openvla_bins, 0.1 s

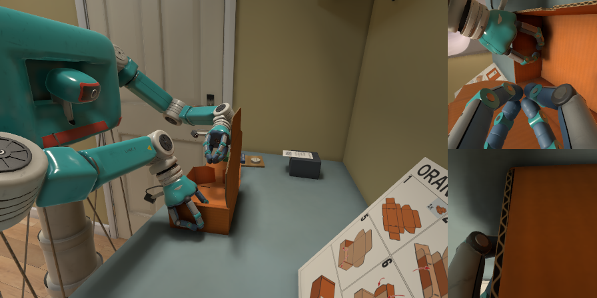R -65 185 569, 45 87 17, 77 -48 43, 11, tips 0 -11 122, 13 0 119, 0 13 121, -11 0 122. L -33 28 682, -18 70 -69, -62 46 63, 10, tips 0 12 123, 8 0 124, 0 -11 123, -8 0 124. Base. Camera 373, 2 -95 -30

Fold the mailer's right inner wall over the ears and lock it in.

128 128 128 128 128 128 0 128 128 128 128 128 128 128 128 128 128 128 128 128 128 128 128 128 128 0 128 127 128 127 128 128 128 130 128 128 128 128 128 128 128
